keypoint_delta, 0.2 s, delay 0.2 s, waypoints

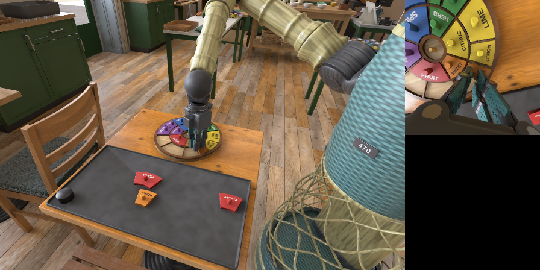R -4 497 601, 0 100 0, 66 0 -75, 12. Base. Camera 1299, 2 61 80, 100 -3 0

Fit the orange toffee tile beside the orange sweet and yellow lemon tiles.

R500510501508500489492500507 B500500500
